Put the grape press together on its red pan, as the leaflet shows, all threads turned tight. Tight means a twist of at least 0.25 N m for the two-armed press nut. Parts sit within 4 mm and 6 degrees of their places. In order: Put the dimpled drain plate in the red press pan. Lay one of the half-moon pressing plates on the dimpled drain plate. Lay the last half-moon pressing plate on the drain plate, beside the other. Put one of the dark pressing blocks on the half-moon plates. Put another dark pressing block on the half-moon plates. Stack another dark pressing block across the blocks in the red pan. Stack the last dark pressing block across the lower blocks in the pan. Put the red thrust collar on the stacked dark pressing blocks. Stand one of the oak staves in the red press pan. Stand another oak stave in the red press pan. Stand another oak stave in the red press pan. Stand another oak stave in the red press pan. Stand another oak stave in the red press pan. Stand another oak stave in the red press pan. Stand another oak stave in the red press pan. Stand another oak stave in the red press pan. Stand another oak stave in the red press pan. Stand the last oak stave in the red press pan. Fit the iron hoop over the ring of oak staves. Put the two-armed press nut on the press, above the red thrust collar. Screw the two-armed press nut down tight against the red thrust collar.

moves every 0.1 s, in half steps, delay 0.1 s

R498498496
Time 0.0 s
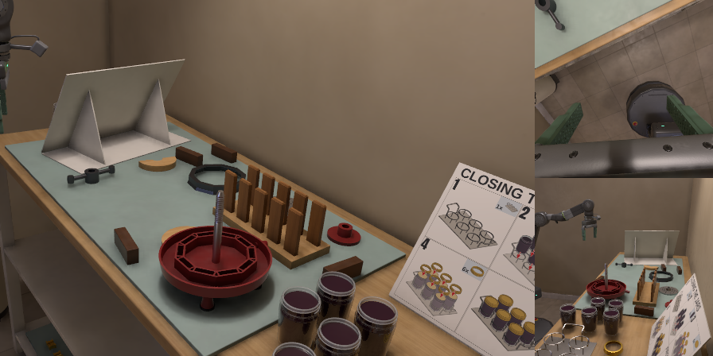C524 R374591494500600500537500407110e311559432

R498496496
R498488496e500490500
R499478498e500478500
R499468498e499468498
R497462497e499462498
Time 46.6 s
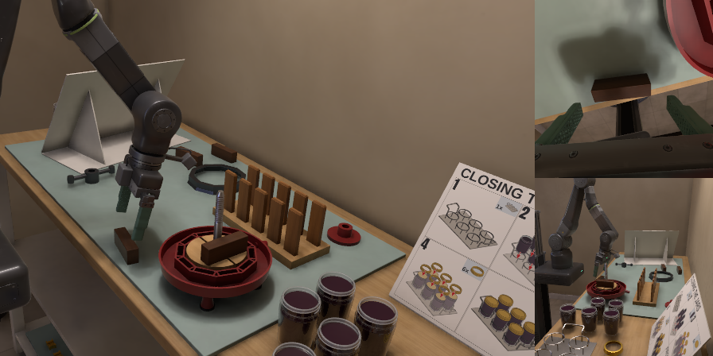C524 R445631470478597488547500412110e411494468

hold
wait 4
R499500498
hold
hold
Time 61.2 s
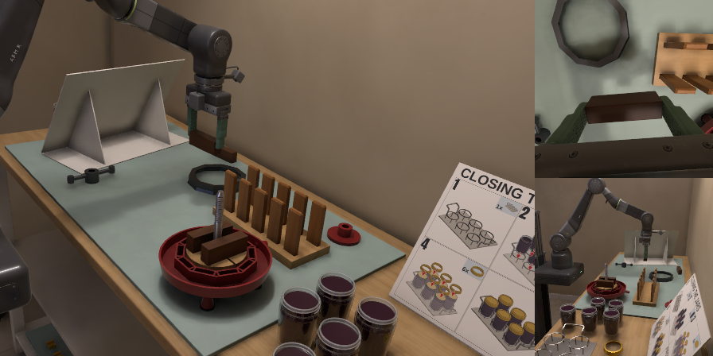C524 R476607533500600501573501432091e411502488

R527488392499506498500
R527488392500506500500
R528488394500506500500
R528486394
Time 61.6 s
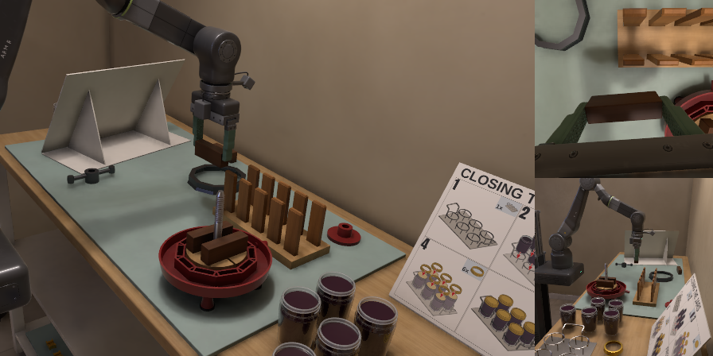C524 R482605513500600501571501430091e411497477

R526488393498504501500
R526488393498506501500
R526488393
R528488394499504498500
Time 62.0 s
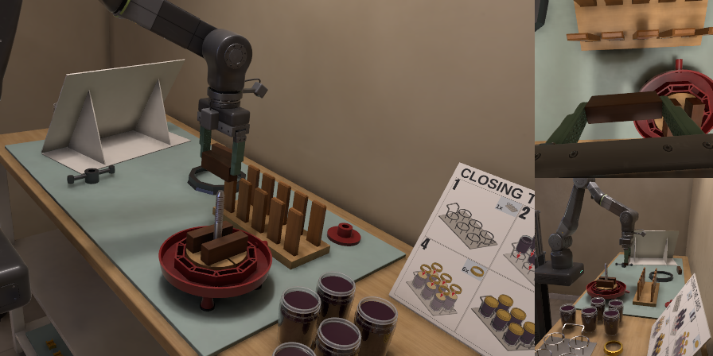C524 R488602487499600501568501427091e413495466

R528494394499504498500
R527504397499504498500
R524524405500504500500
R518544420498504501500
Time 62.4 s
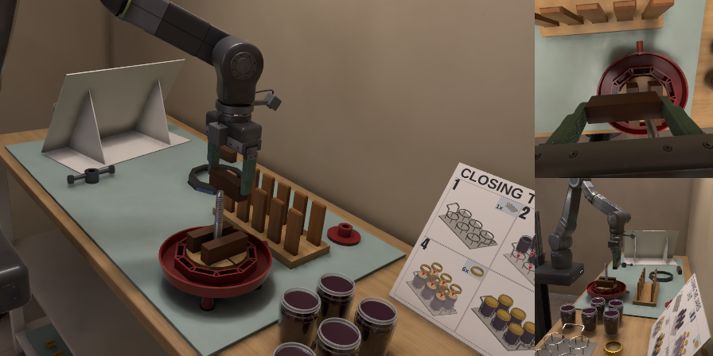C524 R494602465500600501566501425091e415494458

R509550450
R504544479
R498524496
hold
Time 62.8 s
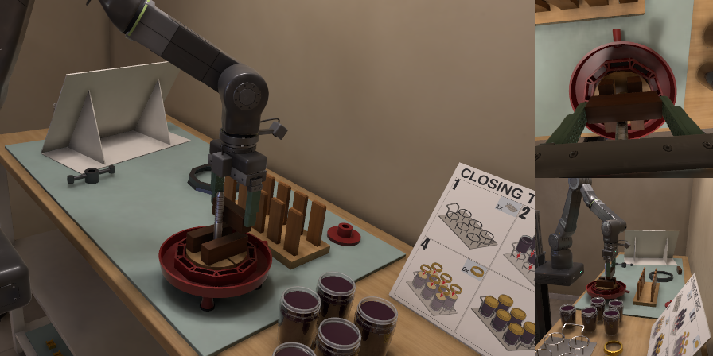C524 R497612455499600500565501424091e422497455

R496498502
hold
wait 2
R496498502
R494498502
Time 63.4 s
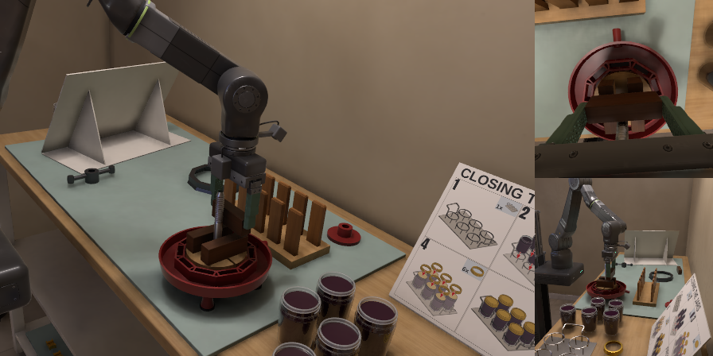C524 R497613456500600500565500424091e423498455

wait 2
R498498501
hold
R496500500
R491506500
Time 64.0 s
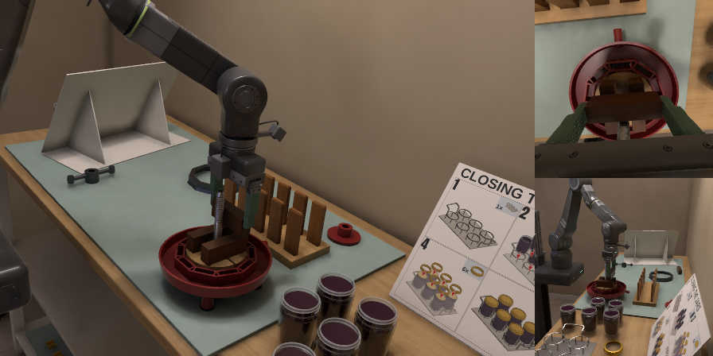C524 R497613456500600500565500424091e423498455

R491512500
R494516501
R496514500500500500514
hold
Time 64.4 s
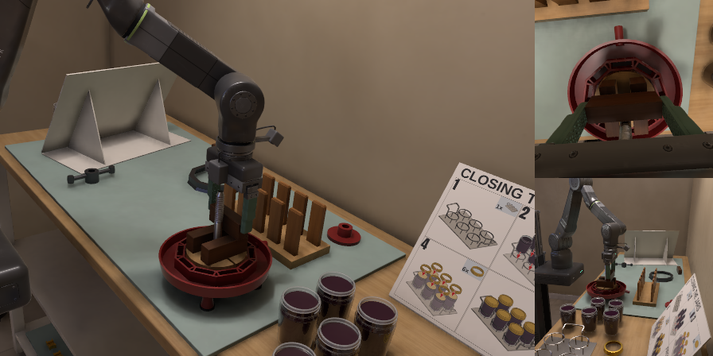C524 R496616456500600500565500424091e424498455

hold
hold
hold
hold
R498490501499500498505
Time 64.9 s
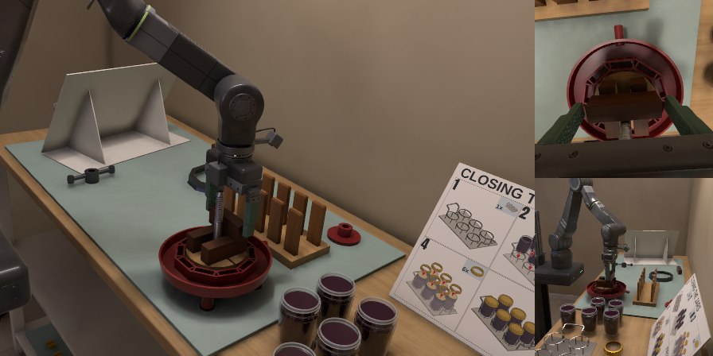C524 R495616456500600500565500424105e424498455

R496478502
R496456511
R496440526502498499500
R492444558504498498500
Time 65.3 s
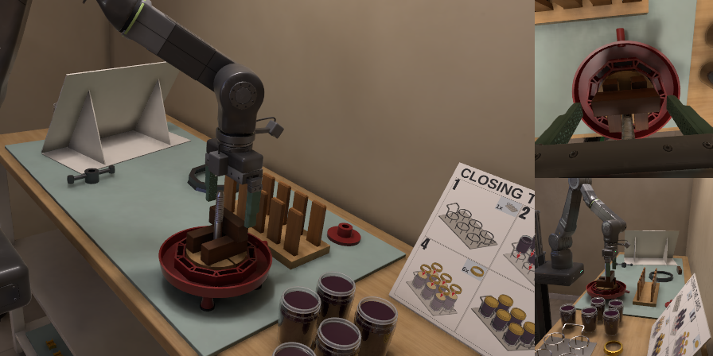C524 R496610458501600500565500424110e421497455

R489460590503498497500
R488482608
R488498612503498497500
R489510611505498496500
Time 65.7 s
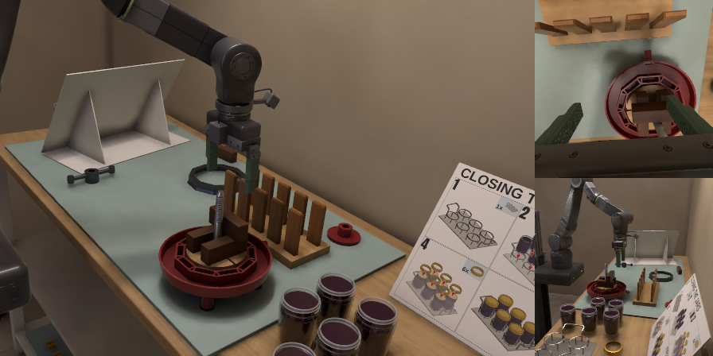C524 R494603477502600501566500425110e416495460

R489512611505498496500
R489514611505498496500
R488512612505496496500
R487512610505496496500
